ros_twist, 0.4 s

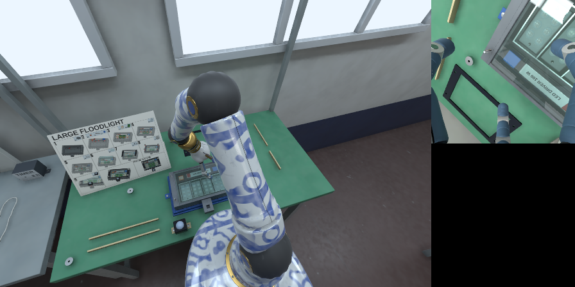R 459 7 923, 0 -47 -88, -2 88 -47, 125, tips 0 -71 147, 60 35 147, -61 35 147. Base. Camera 13 129 1605, 61 -19 -77, -29 -96 0

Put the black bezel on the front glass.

twist: {linear: {x: 0.223, y: -0.149, z: -0.029}, angular: {x: 0.47, y: 0.01, z: -0.01}}
gripper: {position: 0.098}
thumb: {thumb_x: 0.000, thumb_y: 0.020, thumb_z: 0.000}
index: {index_x: -0.032, index_y: -0.019, index_z: 0.000}
middle: {middle_x: 0.029, middle_y: -0.015, middle_z: 0.000}
cmd_vel: {linear: {x: 0.000, y: 0.000}, angular: {z: 0.000}}
